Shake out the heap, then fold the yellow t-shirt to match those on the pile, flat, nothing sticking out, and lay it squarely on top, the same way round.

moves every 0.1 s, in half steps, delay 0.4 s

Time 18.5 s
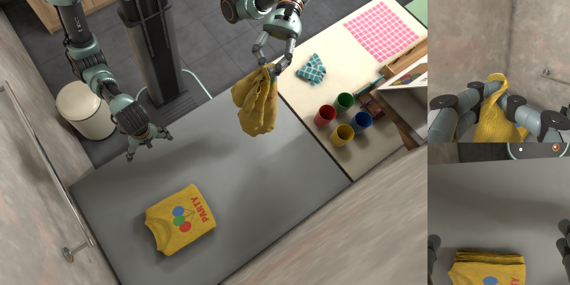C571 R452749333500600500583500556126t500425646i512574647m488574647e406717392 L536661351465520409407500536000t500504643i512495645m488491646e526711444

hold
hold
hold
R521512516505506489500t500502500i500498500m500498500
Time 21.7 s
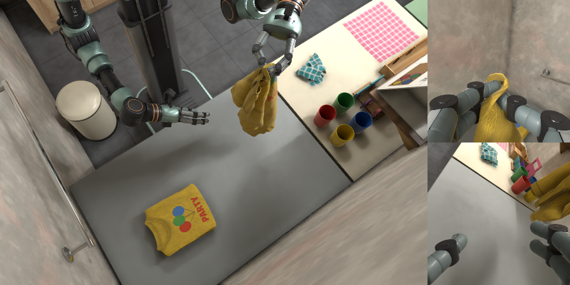C571 R493753364587546518547435440070t500456646i512543647m488543647e396716418 L536661351464520409407500536000t500504643i512495645m488491646e526711444

R501492498527522489500
R499494497527522489500
R497494498528522490500
R495496497528522490500
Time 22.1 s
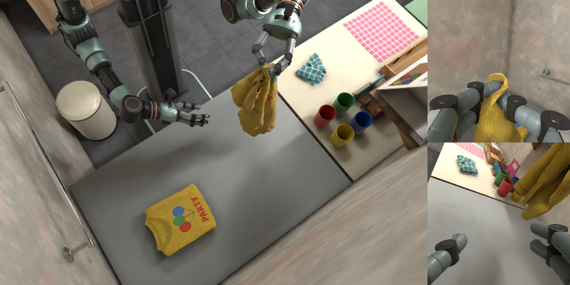C571 R494751364593535511530445422070t500456646i512543646m488543646e395716421 L536661351464520409407500536000t500504643i512495645m488491646e526711444

R493496496527522492500
R493500496527522492500
R492500494528522490500
R490502493528522490500
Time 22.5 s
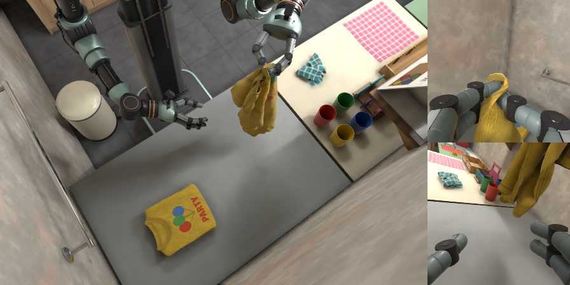C571 R494750363596527503513461409070t500456646i512543646m488543646e394715424 L536661351464520409407500536000t500504643i512495645m488491646e526711444

R488502492528522490500
R488502492527522492500
R487504494524520492500
R489502498516512494500
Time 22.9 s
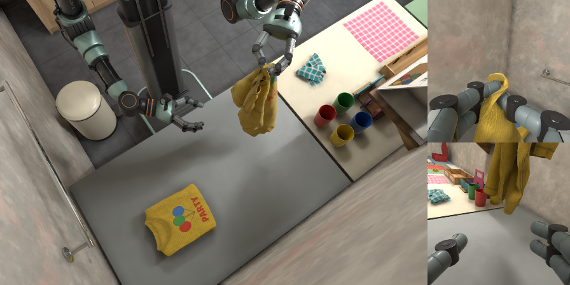C571 R492750361597521492497480402070t500456646i512543646m488543646e393714428 L536661351464520409407500536000t500504643i512495645m488491646e526711444

hold
hold
hold
hold
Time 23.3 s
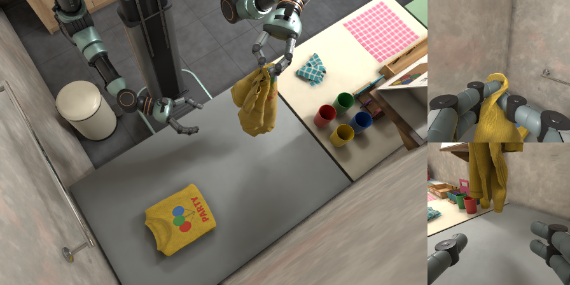C571 R490751359597518482482499402070t500456646i512543646m488543646e391712431 L536661351464520409407500536000t500504643i512495645m488491646e526711444

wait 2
R498496503
hold
R499498502
hold
R504498498t500504500i500496500m500496500 L499498502
R516498479t500512500i500488500m500488500 L501498498
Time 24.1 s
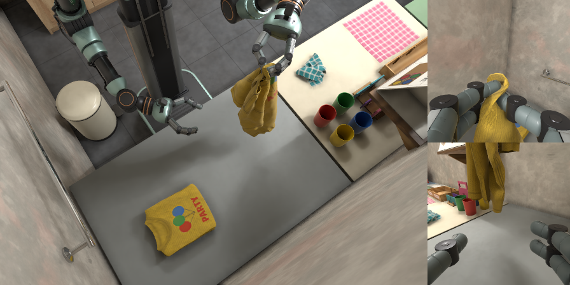C571 R490751359597517481481500402070t500456646i512543646m488543646e391712431 L536661351464520409407500536000t500504643i512495645m488491646e526711444

R529498459i500488500m500488500 L503498492
R537500448t500511500i500489500m500489500 L505498489
R538500446t500507498i500494499m500494499 L505498484
R535500451t500503500i500497500m500497500 L504498479
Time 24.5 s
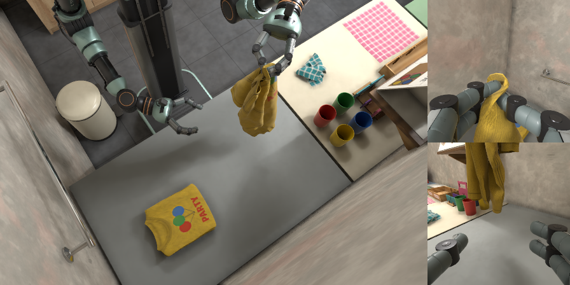C571 R490751359597517481481500402067t500458646i512541646m488541646e391712431 L536661351464520409407500536000t500504643i512495645m488491646e526711444

R533498454t500508498i500495499m500495499 L505496474
R532498459t500514497i500489498m500489498 L505496467
R531498461t500503500i500498500m500498500 L506498458t500482489i500517491m500518491
R530500462t500494502i500503501m500503501 L506498451t500487493i500512494m500513494
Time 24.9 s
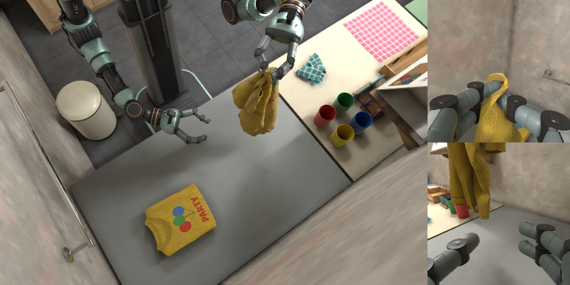C571 R498751348597517481481500402042t500470645i512529646m488529646e398716423 L537661348464520409407500536000t500504643i512495645m488491646e526710442

R530500462t500491502 L506498447t500493497i500507497m500509496
R527500467 L506498447
R524500471 L505498448
R524500475 L505498453
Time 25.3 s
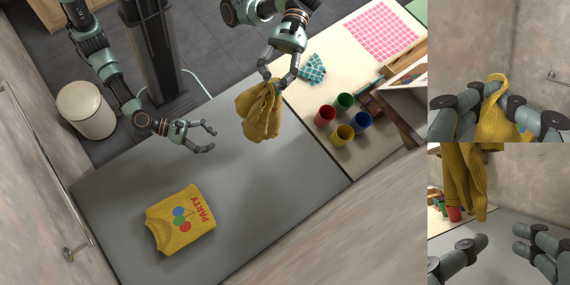C571 R504751339597517481481500402028t500478644i512523645m488523645e405718414 L538661340464520409407500537000t500504643i512495645m488491646e525708437

R523498477 L503496456
R522498481 L502496465
R524500485499498497500 L502498472
R530502491499496494500 L500498481
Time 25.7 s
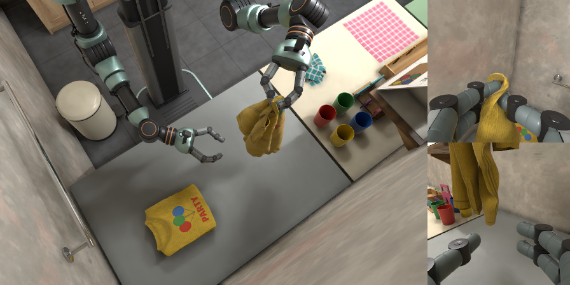C571 R510752332597517481481500402040t500471645i512528646m488528646e411719407 L540661328464520409407500537000t500505643i512495646m488491646e525703430

R532500495500496493500 L499498487
R536500500500496493500 L498496492
R537502503499496494500 L500498493
R537502505497496493500 L499498494
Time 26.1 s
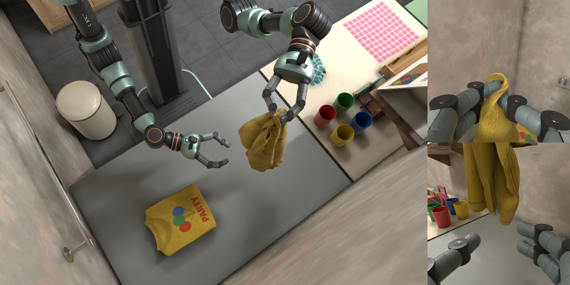C571 R515752328597516482482500402040t500471645i512528646m488528646e416718402 L540661321464520409407500536000t500505643i512495646m488491646e525699425

R533500508
R522500507499498497500
hold
L498496503
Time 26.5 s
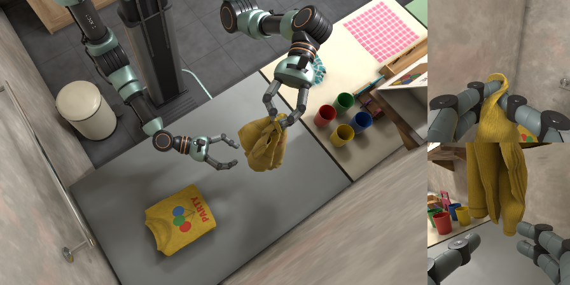C571 R523753327598511485485500401040t500471645i512528646m488528646e422717398 L540661318464520409407500536000t500505643i512495646m488491646e525698423

hold
hold
hold
hold
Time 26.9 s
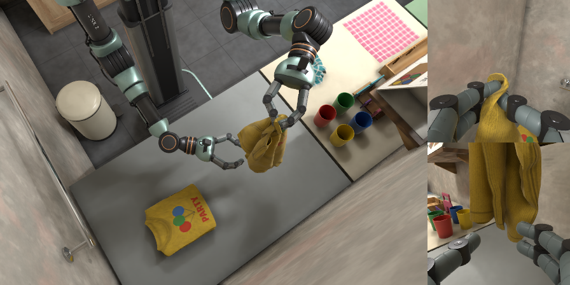C571 R527753328599509486486500401040t500471645i512528646m488528646e426717396 L540661318465520409407500536000t500505643i512495646m488491646e525698423

hold
hold
hold
hold
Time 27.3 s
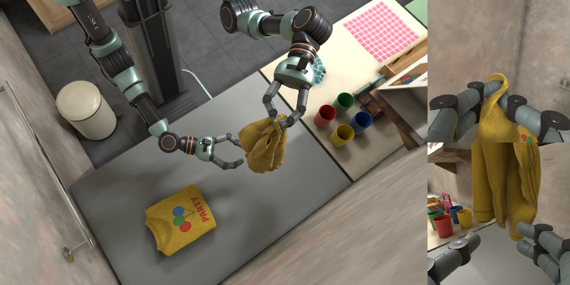C571 R527753328599509486486500401040t500471645i512528646m488528646e426717396 L540661318464520409407500536000t500505643i512495646m488491646e525698423

hold
hold
hold
hold
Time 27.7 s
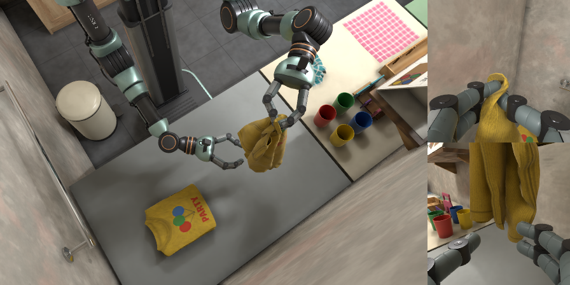C571 R527753328599509486486500401040t500471645i512528646m488528646e426717396 L540661318464520409407500536000t500505643i512495646m488491646e525698423

hold
hold
hold
hold
hold
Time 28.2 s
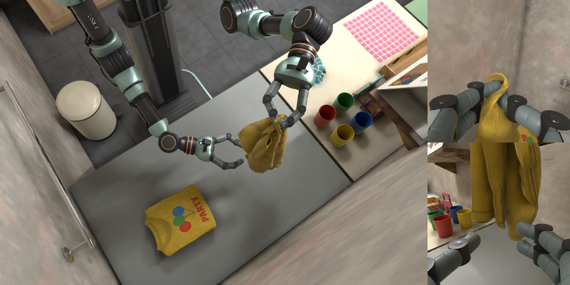C571 R526753328599509486486500401040t500471645i512528646m488528646e426717396 L540661318464520409407500536000t500505643i512495646m488491646e525698423

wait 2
R508498498t500505500i500495500m500495500
R518500498
R524502497t500505500i500495500m500495500
R522502495t500505500i500495500m500495500
R522502495t500506498i500495499m500495499
R523500498t500502500i500498500m500498500
R524500499t500505499i500496499m500496499
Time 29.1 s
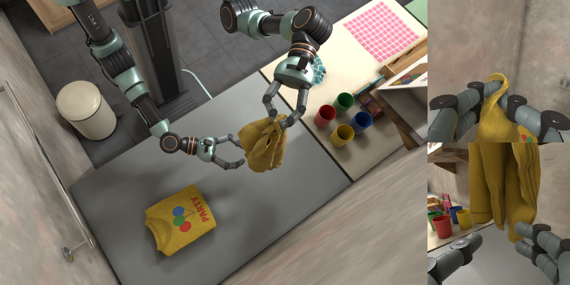C571 R528753327599509486486500401033t500474645i512525646m488525646e428716395 L540661318465520409407500536000t500505643i512495646m488491646e525698423

R527500499t500498501i500501500m500501500
R528502497t500499501i500501501m500501501
R531500497
R528498497
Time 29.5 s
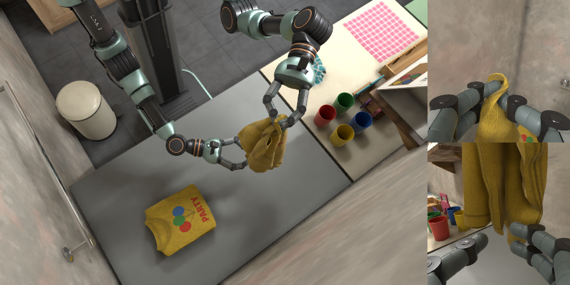C571 R533754326599509486486500401023t500480644i512520646m488520646e432715392 L540661318465520409407500536000t500505643i512495646m488491646e525698423

R526498500 L499498502
R519500500
R512500501
R504498501
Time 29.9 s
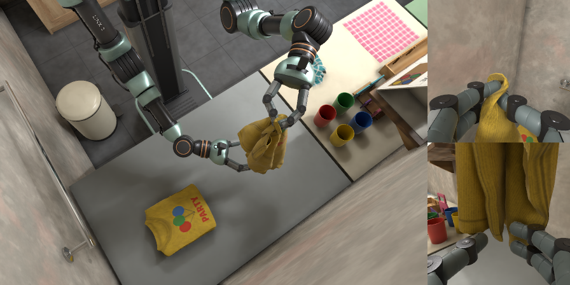C571 R539755325599509486486500401024t500479645i512520647m488520647e437712389 L540661318465520409407500536000t500505643i512495646m488491646e525698423

hold
hold
Rt500505500i500494500m500494500
hold
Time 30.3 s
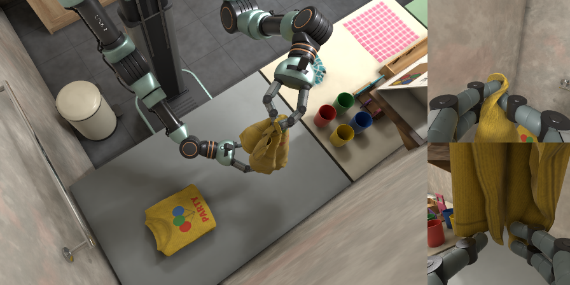C571 R544755325599509486486500401025t500479646i512521647m488521647e441710386 L540661318464520409407500536000t500505643i512495646m488491646e525698423

Rt500505500i500494500m500494500
Rt500505500i500494500m500494500
Rt500505500i500494500m500494500
Rt500505500i500494500m500494500
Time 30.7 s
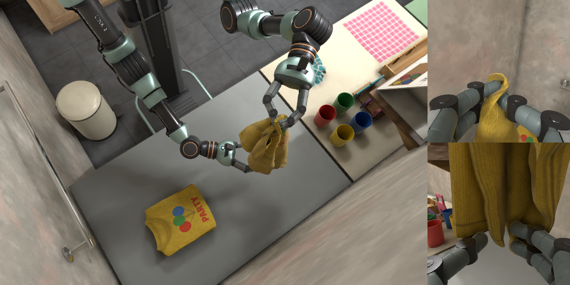C571 R544755325599509486486500401023t500480646i512520647m488520647e441710386 L540661318464520409407500536000t500505643i512495646m488491646e525698423

Rt500505500i500494500m500494500
Rt500505500i500494499m500494499
Rt500505500i500493499m500493499
Rt500505500i500494500m500494500
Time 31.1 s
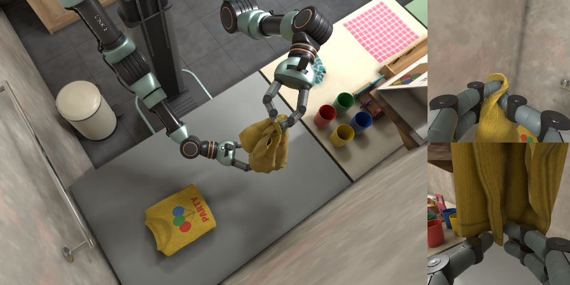C571 R544755325599509486486500401009t500487646i512512647m488512647e441710386 L540661318464520409407500536000t500505643i512495646m488491646e525698423

Rt500506500i500494500m500494500
Rt500505499i500497499m500498499
Rt500514493i500488494m500490495
Rt500524486i500480489m500482490
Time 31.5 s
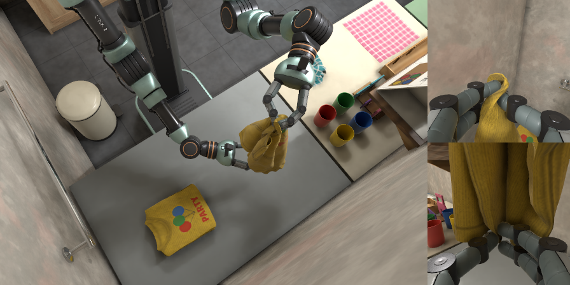C571 R544755325599509486486500401000t500492646i512506647m488506647e441710386 L540661318464520409407500536000t500505643i512495646m488491646e525698423

Rt500530481i500474486m500478488
hold
hold
hold
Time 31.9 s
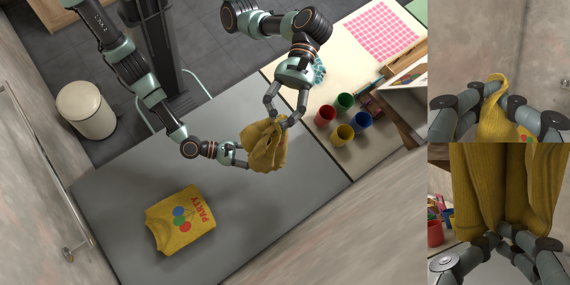C571 R544755325599509486486500401000t500493647i512505648m488502647e441710386 L540661318464520409407500536000t500505643i512495646m488491646e525698423

Rm500484490
hold
hold
hold
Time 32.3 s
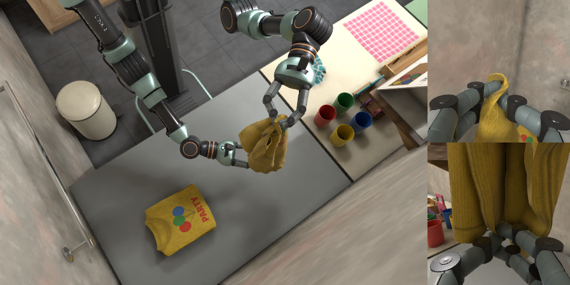C571 R544755325599509486486500401000t500496646i512505648m488496644e441710386 L540661318464520409407500536000t500505643i512495646m488491646e525698423

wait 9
Rt500524485i500478488m500488492
Rt500508493i500493494m500502498
Rt500489499i500510498m500514501
Rt500483500i500516499m500519502
Rt500480501i500517500
Rt500489501i500511501m500515502
Ri500504501
Rt500501500
Rt500501500i500499500
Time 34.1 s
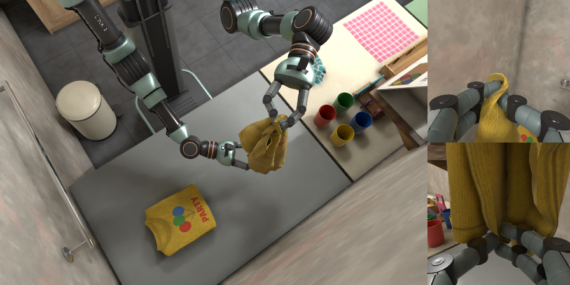C571 R544755325599509486486500401004t500488644i512512646m488506645e441710386 L540661318464520409407500536000t500505643i512495646m488491646e525698423

hold
hold
hold
hold
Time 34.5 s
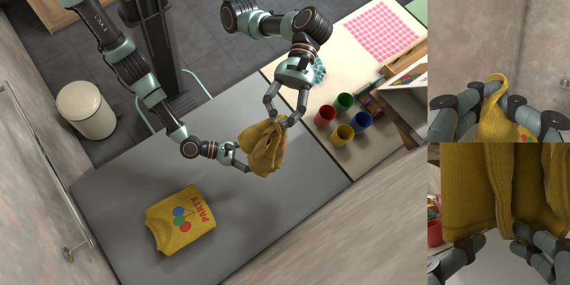C571 R544755325599509486486500401027t500477645i512522647m488520647e441710386 L540661318464520409407500536000t500505643i512495646m488491646e525698423

hold
R501494503
R502490504
R505486503
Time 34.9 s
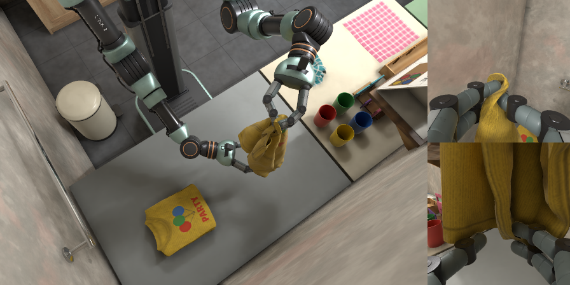C571 R544755325599509486486500401026t500478645i512521647m488521647e441710386 L540661318464520409407500536000t500505643i512495646m488491646e525698423

R508482503
R508480503
R508484503
R503490502
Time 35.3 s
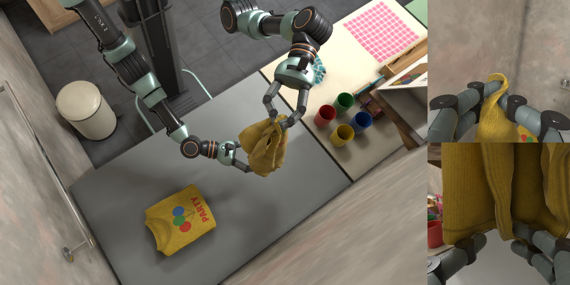C571 R544754325599509486486500401026t500478645i512521647m488521647e441710386 L540661317464520409407500536000t500505643i512495646m488491646e525698423

hold
hold
R498496503
Rt500505500i500495500m500495500
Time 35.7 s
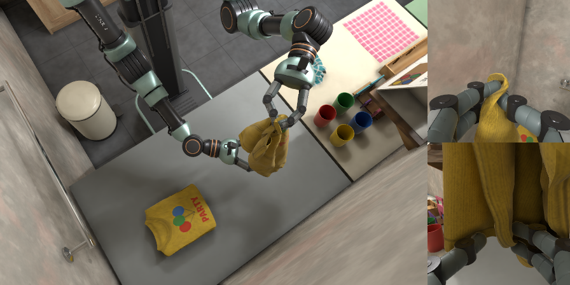C571 R546752325599509486486500401026t500478645i512521647m488521647e442710387 L540661318464520409407500536000t500505643i512495646m488491646e525698423

hold
Ri500495500m500495500
Rt500505500i500495500m500495500
Ri500495500m500495500
Rt500505500i500495500m500495500
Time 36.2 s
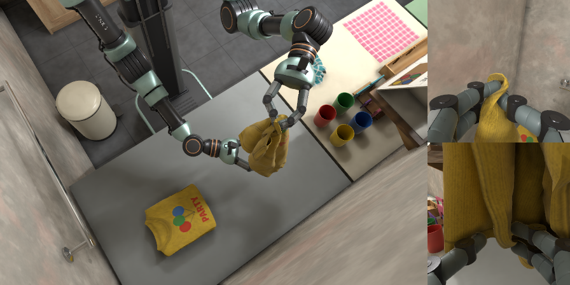C571 R546751325599509486486500401025t500479645i512520647m488520647e442710388 L540661317464520409407500536000t500505643i512495646m488491646e525698423

Rt500505500i500495500m500495500
Rt500505500i500495500m500495500
Rt500505500i500494500m500495500
Rt500505500i500494500m500494500
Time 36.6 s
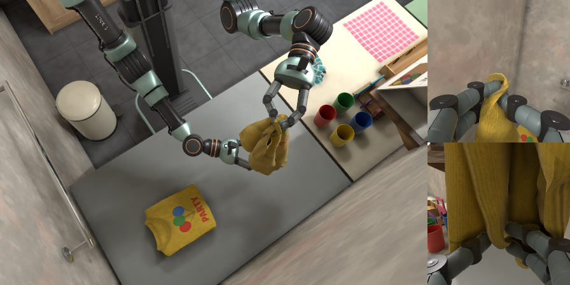C571 R546751325599509486486500401012t500485645i512514647m488514647e442710388 L540661318464520409407500536000t500505643i512495646m488491646e525698423

Rt500505500i500494500m500494500
Rt500505500i500494500m500493500
Rt500502499i500496499m500495499
Rt500513494i500489495m500488495
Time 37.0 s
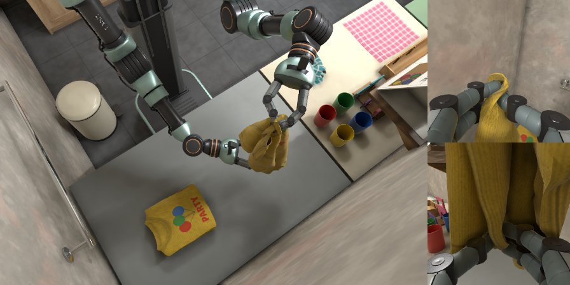C571 R546751325599509486486500401001t500490645i512508647m488508647e442710387 L540661318464520409407500536000t500505643i512495646m488491646e525698423

Rt500524487i500481490m500480489
Rt500530481i500476486m500475485
Ri500477487m500475486
Rt500529482
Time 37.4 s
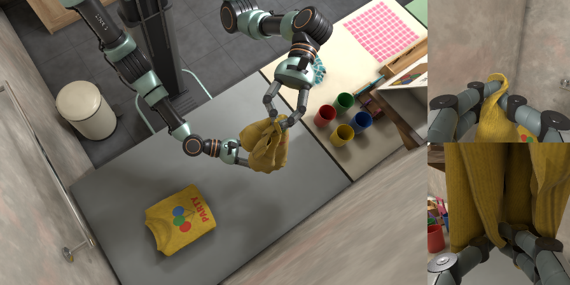C571 R546751325599509486486500401000t500491647i512505648m488506649e442710387 L540661318464520409407500536000t500505643i512495646m488491646e525698423

hold
hold
hold
hold
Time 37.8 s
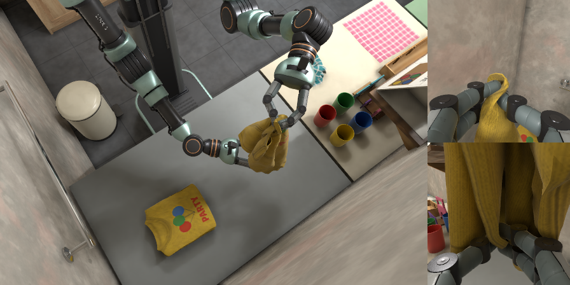C571 R546751325599509486486500401000t500493646i512503647m488506648e442710387 L540661318464520409407500536000t500505643i512495646m488491646e525698423

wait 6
R488490499 L506492513503500499500
R478484497501500503500 L512488525
R469480496501500506500 L518484534504498498500
R468476498501500506500 L521482538
R463474497499500504500 L524482540504498498500
R462472496499500504500 L526484541
R457470496500500507500 L527486542504500498500
R457464496500500507500 L530488546506500499500
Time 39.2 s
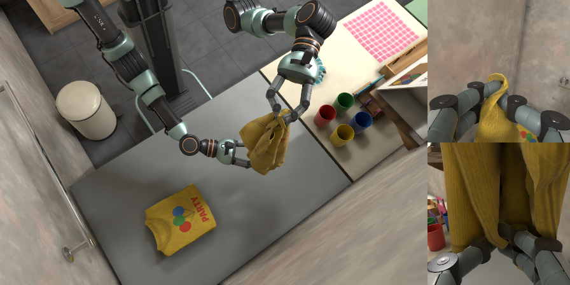C571 R543749324598511486486500401000t500493646i512503647m488506648e439712390 L542660321465522409407500536000t500505643i512495646m488491646e528698424

R457462496501498506500 L528490548506498499500
R455460496501498506500 L527492549504498498500
R453456495502500508500 L527498549504498498500
R453454495502500508500 L529500550506498499500
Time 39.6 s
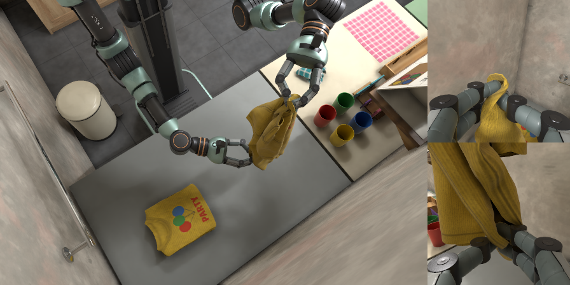C571 R535744323598515486486500401000t500493646i512503647m488506648e432715394 L548657329466525409406500535000t500505643i512495646m488491646e535699428

R455452496500498507500 L528504552506498499500
R458452498500498507500 L526508551507500497500
R457450500502500508500 L525512550507500497500
R455446499502500508500 L525514550506498499500
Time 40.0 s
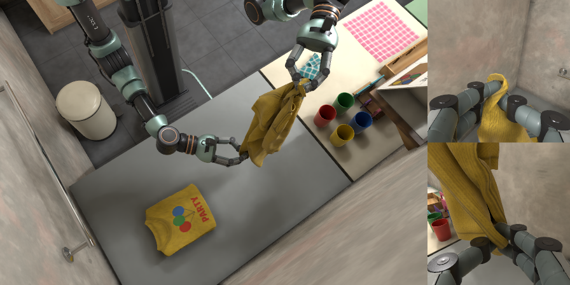C571 R526736322597521487487500401000t500493646i512503647m488506648e425717395 L554656338468528410406500534000t500505643i512495646m488491646e545700435

R458444501500498507500 L523518549506498499500
R460446502500498507500 L521520548506498499500
R462446503502500508500 L521524545505498496500
R463444505502500508500 L517526543505498496500
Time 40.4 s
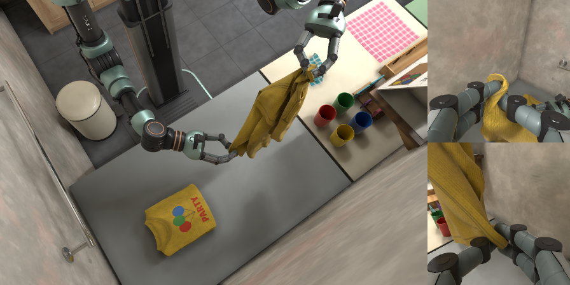C571 R517727321596527488487500401000t500493646i512503647m488506648e417717394 L560658349469533411406500533000t500505643i512495646m488491646e555700446

R468446505500498507500 L514528540506498499500
R470446506500498507500 L512530539506498499500
R471444507500500507500 L512534539506500499500
R473446508502500508500 L509534537506500499500
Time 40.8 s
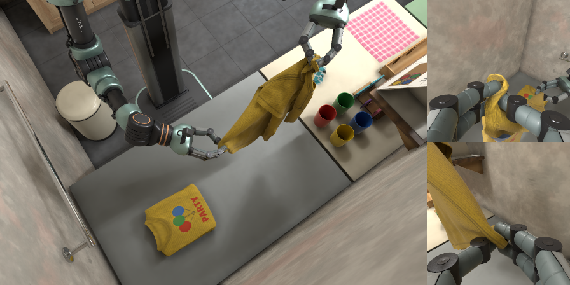C571 R509716321594532488488500401000t500493646i512503647m488506648e408716391 L565663358471537412405500531000t500505643i512495646m488491646e563699461

R476448511502498508500 L507536533506498499500
R479452510501498506500 L505536529505498496500
R482454509501500506500 L503536528
R483456511501500506500 L501534527504500498500
